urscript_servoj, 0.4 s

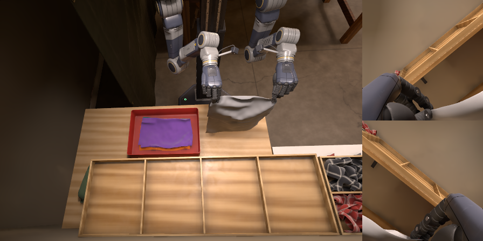R joints -18 19 -25 125 -31 -88 28, 461 -30 385, 48 2 -88, 87 4 48, 0, tips 14 36 124, 24 46 124, 6 48 125, -10 43 56, -22 41 51. L joints 14 9 -2 136 18 -80 -11, 459 212 385, 48 -6 -87, -87 11 -49, 0, tips 21 -49 121, 25 -59 127, 5 -35 116, -10 -43 56, -22 -42 51. Torso joints 713. Base. Camera 884 -131 1134, -41 -5 -91, 1 100 -6
servoj([-0.3197, 0.3356, -0.4383, 2.1824, -0.5476, -1.5285, 0.4927]) # right
rq_move(255) # right
set_thumb([0.014, 0.036, 0.124]) # right
set_index([0.024, 0.046, 0.124]) # right
set_middle([0.006, 0.048, 0.125]) # right
set_ring([-0.010, 0.043, 0.056]) # right
set_little([-0.022, 0.041, 0.051]) # right
servoj([0.2504, 0.1639, -0.0302, 2.3651, 0.3210, -1.4035, -0.1962]) # left
rq_move(255) # left
set_thumb([0.021, -0.049, 0.121]) # left
set_index([0.025, -0.059, 0.127]) # left
set_middle([0.005, -0.035, 0.116]) # left
set_ring([-0.010, -0.043, 0.056]) # left
set_little([-0.022, -0.042, 0.051]) # left
set_torso([0.713])
set_base([0.000, 0.000, 0.0000])

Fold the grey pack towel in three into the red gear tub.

servoj([-0.3293, 0.4563, -0.4222, 2.2102, -0.5225, -1.6099, 0.4351]) # right
set_thumb([0.021, 0.077, 0.101]) # right
set_index([0.016, 0.027, 0.114]) # right
set_middle([0.003, 0.027, 0.111]) # right
set_little([-0.021, 0.041, 0.051]) # right
servoj([0.2853, 0.3152, -0.0726, 2.3880, 0.3268, -1.5105, -0.1235]) # left
set_thumb([0.022, -0.079, 0.101]) # left
set_index([0.018, -0.030, 0.114]) # left
set_middle([0.004, -0.033, 0.114]) # left
set_ring([-0.010, -0.043, 0.055]) # left
set_little([-0.021, -0.041, 0.051]) # left
set_torso([0.711])
set_base([0.000, 0.000, 0.0001])
